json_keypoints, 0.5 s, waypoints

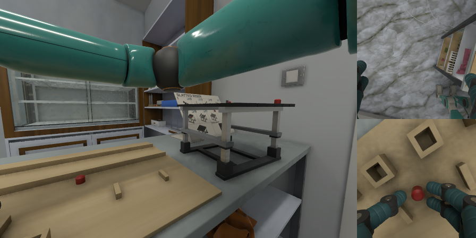R 449 32 30, 2 1 -100, 67 74 2, 26, tips 0 -22 146, 12 21 147, -12 21 147. L 510 464 355, 26 0 -97, -1 -100 0, 126, tips 0 75 145, 12 -74 147, -12 -74 147. Base. Head -46 6. Camera 169 -66 185, 69 -71 -10, -72 -70 0
{"right": {"points": [446.0, 30.7, 149.8, 433.3, 15.3, 29.3, 463.9, 49.3, 30.5], "thumb": [0.0, -22.0, 145.9], "index": [11.5, 21.0, 146.8], "middle": [-11.5, 20.9, 146.6]}, "left": {"points": [478.2, 464.4, 470.6, 508.9, 391.4, 354.5, 510.4, 537.5, 355.0], "thumb": [0.0, 75.1, 145.5], "index": [11.5, -74.1, 146.5], "middle": [-11.5, -74.1, 146.5]}, "base": [0.0, 0.0, 0.000], "head": [-0.800, 0.100]}

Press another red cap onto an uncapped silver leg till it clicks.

{"right": {"points": [445.1, 31.5, 147.4, 436.0, 19.0, 26.9, 460.9, 46.4, 27.9], "thumb": [0.0, -16.5, 145.9], "index": [11.5, 16.0, 146.8], "middle": [-11.5, 16.4, 146.6]}, "left": {"points": [477.8, 464.5, 470.5, 508.5, 391.5, 354.4, 510.0, 537.6, 354.9]}, "base": [0.0, 0.3, 0.000], "head": [-0.800, 0.102]}
